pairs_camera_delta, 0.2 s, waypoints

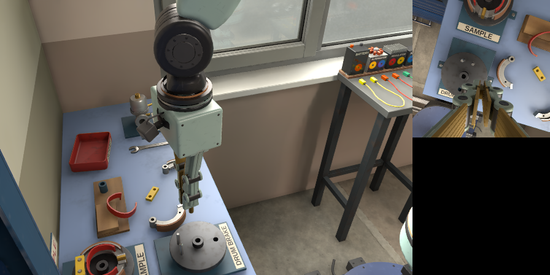R -37 121 731, -1 78 62, -46 -56 69, 5. Camera 694, -1 -79 -62

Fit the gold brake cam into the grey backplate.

position x=+38 y=+17 z=-16 rotation rx=-0.4 ry=+6.9 rz=+4.1 grip=-5
